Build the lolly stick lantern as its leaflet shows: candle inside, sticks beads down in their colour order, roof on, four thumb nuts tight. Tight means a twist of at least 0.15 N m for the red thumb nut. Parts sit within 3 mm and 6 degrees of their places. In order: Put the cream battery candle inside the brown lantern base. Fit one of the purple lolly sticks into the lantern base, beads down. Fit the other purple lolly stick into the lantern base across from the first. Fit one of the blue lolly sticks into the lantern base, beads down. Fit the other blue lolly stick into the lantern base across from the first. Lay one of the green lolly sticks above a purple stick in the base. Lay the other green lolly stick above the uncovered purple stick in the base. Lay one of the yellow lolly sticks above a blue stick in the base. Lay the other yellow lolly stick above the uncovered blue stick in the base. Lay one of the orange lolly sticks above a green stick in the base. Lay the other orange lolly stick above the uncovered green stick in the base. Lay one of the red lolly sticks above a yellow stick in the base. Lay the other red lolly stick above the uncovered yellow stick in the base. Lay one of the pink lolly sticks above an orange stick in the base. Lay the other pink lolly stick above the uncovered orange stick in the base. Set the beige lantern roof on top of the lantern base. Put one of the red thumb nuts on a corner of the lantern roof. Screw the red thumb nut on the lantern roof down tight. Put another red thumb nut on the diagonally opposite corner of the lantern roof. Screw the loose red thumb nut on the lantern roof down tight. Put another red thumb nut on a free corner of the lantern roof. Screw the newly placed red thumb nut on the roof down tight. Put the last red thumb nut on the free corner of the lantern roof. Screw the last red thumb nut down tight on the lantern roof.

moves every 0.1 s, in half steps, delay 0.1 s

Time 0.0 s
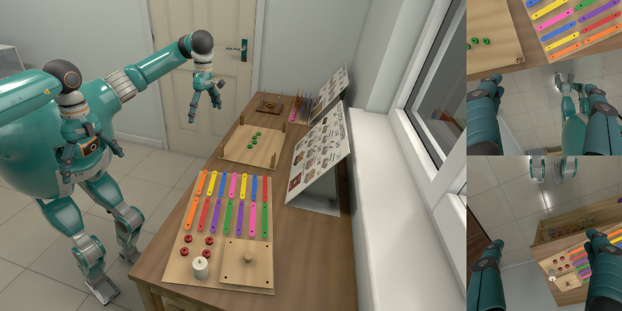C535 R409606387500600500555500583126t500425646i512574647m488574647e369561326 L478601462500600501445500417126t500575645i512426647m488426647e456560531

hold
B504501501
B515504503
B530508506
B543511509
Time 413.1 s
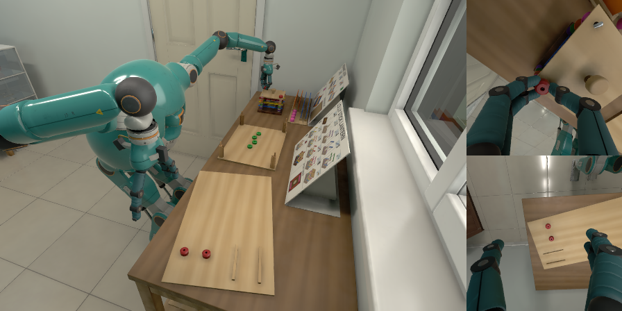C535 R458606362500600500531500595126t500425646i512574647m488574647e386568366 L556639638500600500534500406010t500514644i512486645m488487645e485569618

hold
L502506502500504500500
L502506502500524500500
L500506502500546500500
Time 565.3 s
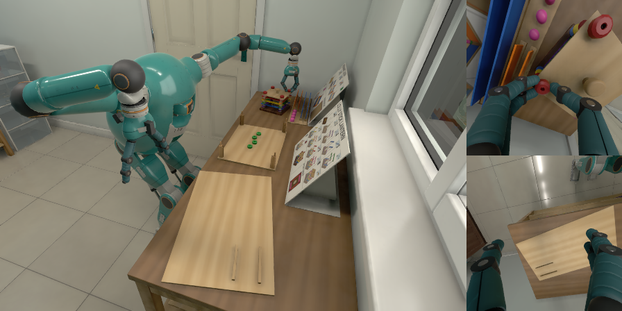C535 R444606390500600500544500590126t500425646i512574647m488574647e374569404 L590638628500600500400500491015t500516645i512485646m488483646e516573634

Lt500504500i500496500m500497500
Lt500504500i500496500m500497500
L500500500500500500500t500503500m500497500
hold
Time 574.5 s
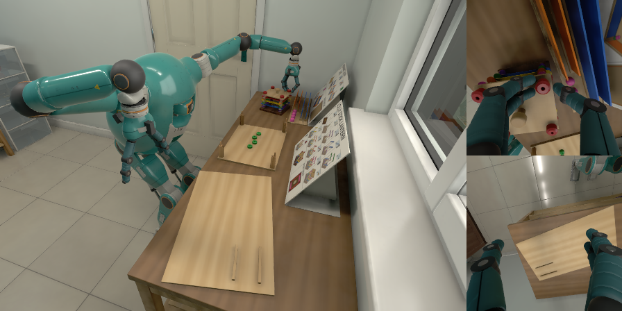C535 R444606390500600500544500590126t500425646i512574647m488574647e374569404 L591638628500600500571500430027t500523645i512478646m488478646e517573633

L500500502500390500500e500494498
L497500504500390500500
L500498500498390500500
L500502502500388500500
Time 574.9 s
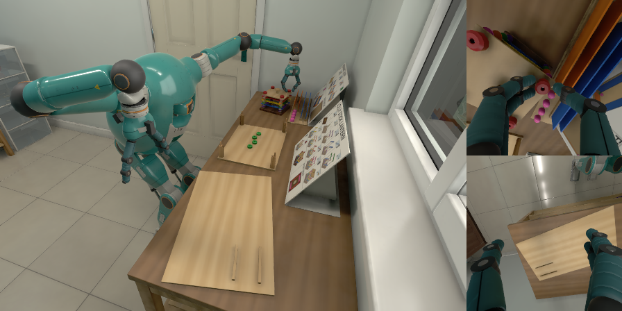C535 R444606390500600500544500590126t500425646i512574647m488574647e374569404 L591638628500600500599500516027t500523645i512478646m488478646e517572633

L498500500500388502500
L498500500500390502500
L498500502500388500500
L498500500500388500500e498494500
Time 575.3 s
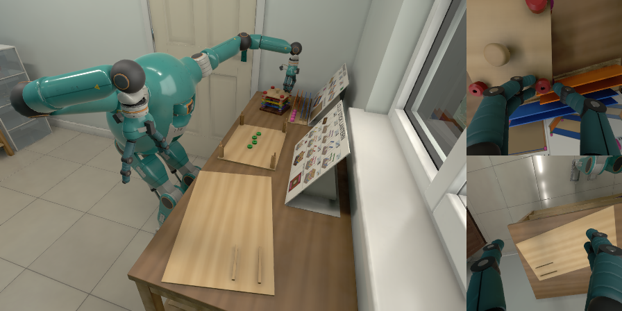C535 R444606390500600500544500590126t500425646i512574647m488574647e374569404 L591638628500600500562500578027t500523645i512478646m488478646e517573633

L498500500498390500500
L498498498498390500500
L498500500500388502500
L500500500500390502500t500497500i500503500m500503500
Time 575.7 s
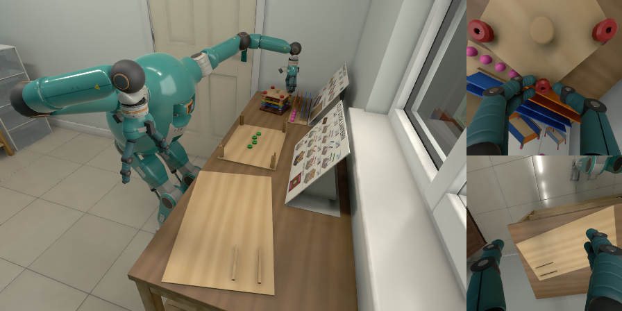C535 R444606390500600500544500590126t500425646i512574647m488574647e374569404 L591638628500600500472500596027t500523645i512478646m488478646e516572634

L500500498500390500500t500496500i500504500
L498500498500396500500t500496500i500504500m500504500
L498502500498436500500t500496500i500504500m500503500
L500502500498486500500t500501500i500500501m500500501
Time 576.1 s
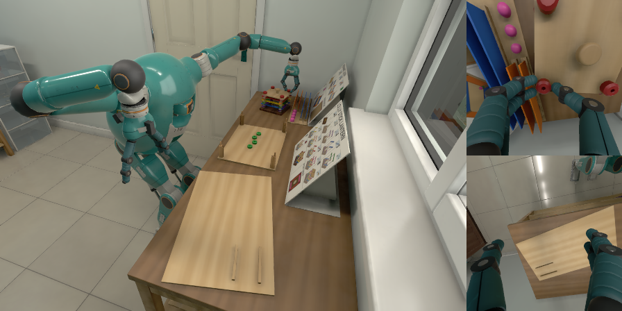C535 R444606390500600500544500590126t500425646i512574647m488574647e374569404 L590638628500600501411500545021t500519645i512481646m488481646e516572634

L502500500500544500500t500495498i500503499m500502499e501494496
L502500500502588500500t500489496i500508497m500508498
L500500500500608498500t500482493i500514495m500513496
L502502502500610498500i500511496
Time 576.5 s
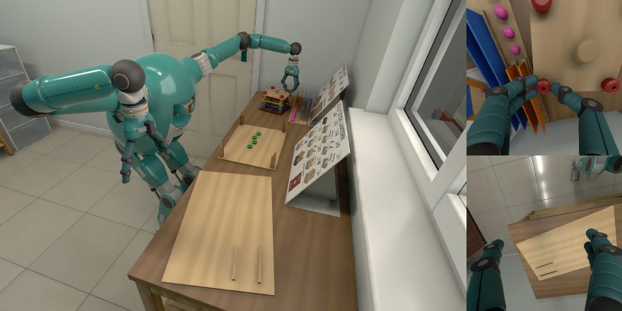C535 R444606390500600500544500590126t500425646i512574647m488574647e374569404 L590638628500600500425500566016t500517645i512484646m488483646e516572633

L502500502500610500500t500486494
L502500500502610500500t500488495i500508497m500509497
L502502500502612500500t500489496i500507498m500508497
L502502500500612500500t500490496i500506498e503496494
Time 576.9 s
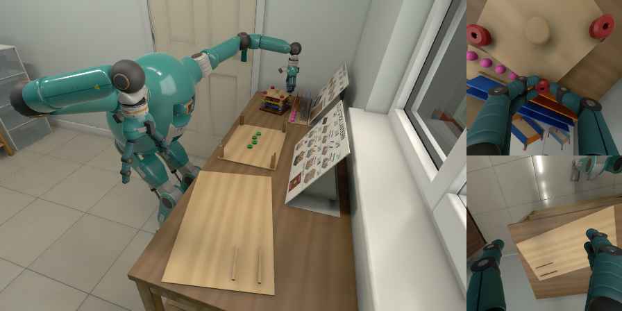C535 R444606390500600500544500590126t500425646i512574647m488574647e374569404 L591638628500600500498500600013t500515644i512485645m488484646e516572634

L502502500500610500500t500491497m500507498
L502500498500612498500i500505499
L502502498500612498500t500492497m500506498
L500502498502610498500
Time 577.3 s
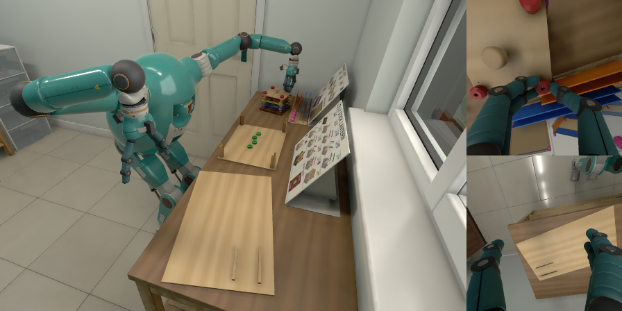C535 R444606390500600500544500590126t500425646i512574647m488574647e374569404 L591638628500600500574500567014t500516645i512485646m488484646e517572633

L500502498502610500500t500493497
L500502500500612500500i500504498m500505498
L500502500500612500500t500493498i500503499
L500502498500610498500e502496498
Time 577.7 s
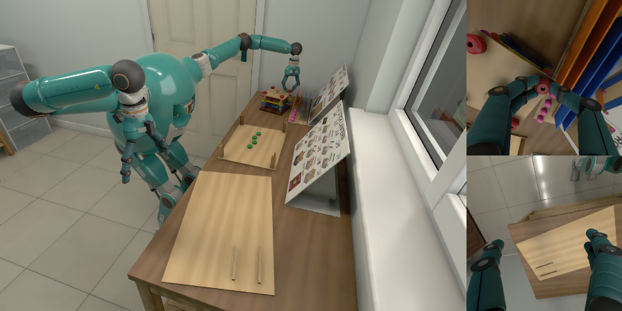C535 R444606390500600500544500590126t500425646i512574647m488574647e374569404 L591638628500600500599500490014t500516645i512485646m488484646e517573633

L500502498500610498500t500492497i500504499
L500502500500612498500
L498502500502612500500
L498502500502610500500
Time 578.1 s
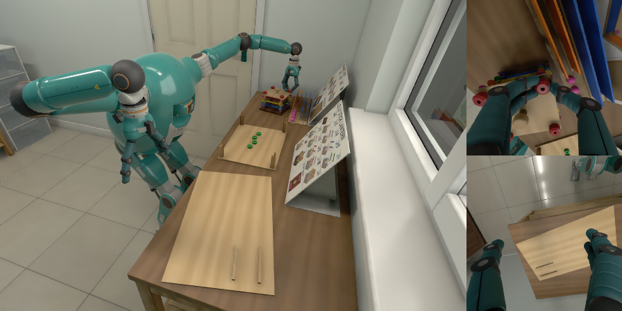C535 R444606390500600500544500590126t500425646i512574647m488574647e374569404 L591638628500600500558500419014t500516645i512485646m488484646e517573633

L500502500500610500500
L500502502500612498500
L500502502500612498500
L500502502500612500500e498498500
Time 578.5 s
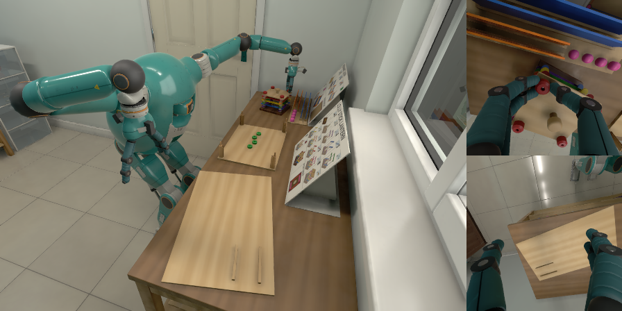C535 R444606390500600500544500590126t500425646i512574647m488574647e374569404 L591639627500600500478500402014t500516645i512485646m488484646e517573634

L500502502500610500500
L500502502500610498500
L500502502500610498500
L500502502500604500500t500494498i500503499m500504499
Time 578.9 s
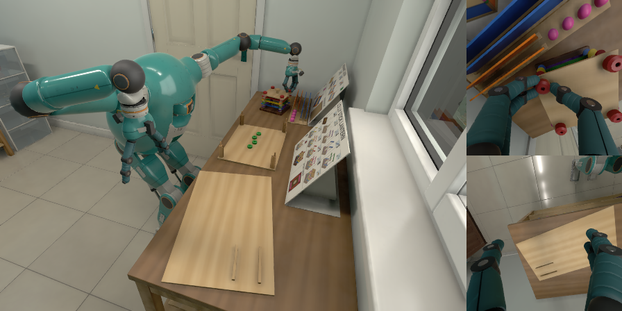C535 R444606390500600500544500590126t500425646i512574647m488574647e374569404 L591639627500600500418500442014t500516645i512485646m488484645e516573634

L502502502500564500500t500498500i500501500m500501500
L502500500500522500500t500501500i500499500m500499500
Lt500502500i500498500m500498500
Lt500503500i500496500m500496500
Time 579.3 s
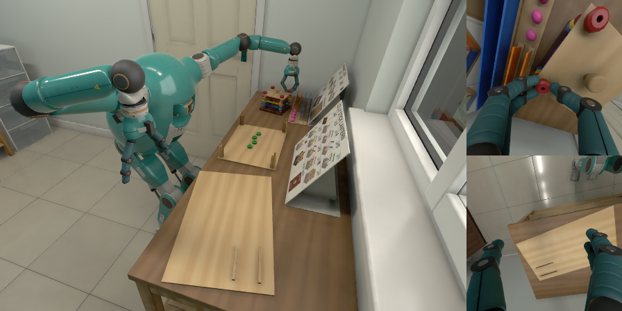C535 R444606390500600500544500590126t500425646i512574647m488574647e374569404 L590639628500600500400500499016t500517645i512484646m488484646e516574634

Lt500503500
hold
Lt500502500i500498500
Lt500502500i500498500
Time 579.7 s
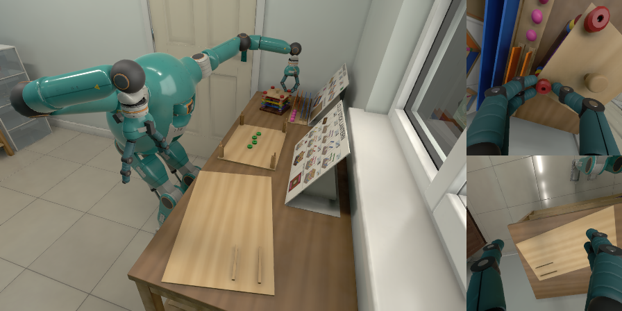C535 R444606390500600500544500590126t500425646i512574647m488574647e374569404 L591639628500600500400500499024t500521645i512480646m488480646e516574634

Li500498500m500499500
hold
Lt500501500m500499501
Lm500499501
L500500500500492500500i500499500
L500500500500454500500
L500500500500412500500e498492498
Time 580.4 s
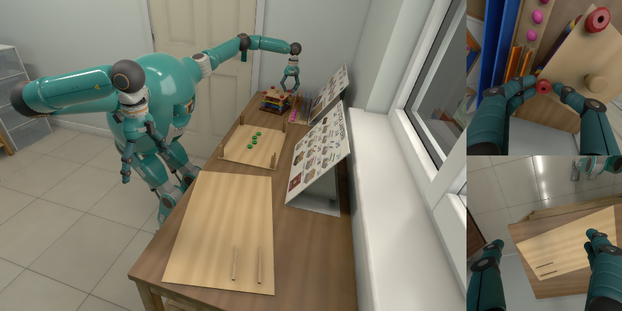C535 R444606390500600500544500590126t500425646i512574647m488574647e374569404 L591639628500600500400500496027t500523645i512479646m488478647e516574634

L500500498500392502500
L501498496500390502500
L500502500500390500500
L502500500500390500500
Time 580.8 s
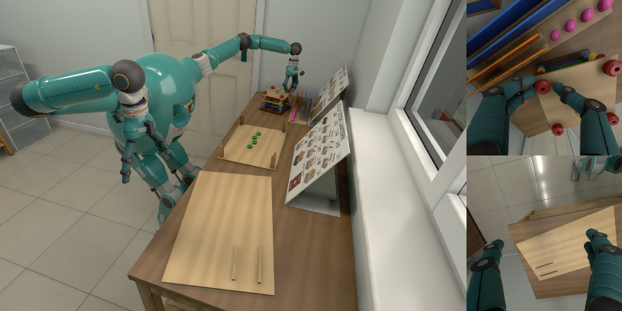C535 R444606390500600500544500590126t500425646i512574647m488574647e374569404 L591638627500600500429500430028t500523645i512478646m488478647e517573633

L502500500500388500500
L502500500500388500500
L502500500498390500500
L502500502498390500500e503494496
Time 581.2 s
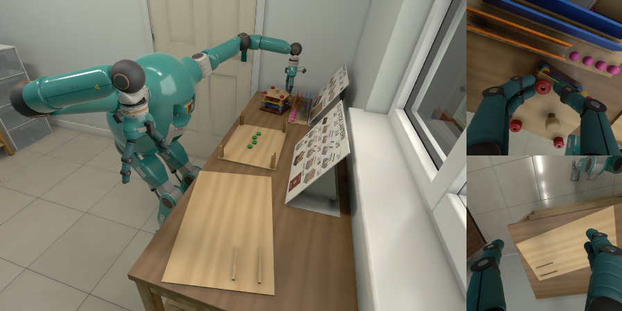C535 R444606390500600500544500590126t500425646i512574647m488574647e374569404 L591639627500600501505501400028t500523645i512478646m488478647e517573634

L502500502500388502500
L502498500500388502500
L500500502500390500500
L500500502500390500500
